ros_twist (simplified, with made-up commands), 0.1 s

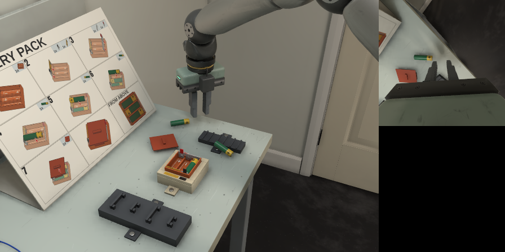R 633 -214 839, 0 0 -100, -63 -78 0, 24. Camera 272 576 1387, 37 -74 -57, -90 -44 0

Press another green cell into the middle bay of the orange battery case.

twist: {linear: {x: -0.045, y: 0.047, z: 0.039}, angular: {x: -0.24, y: -0.02, z: 0.23}}
gripper: {position: 0.024}
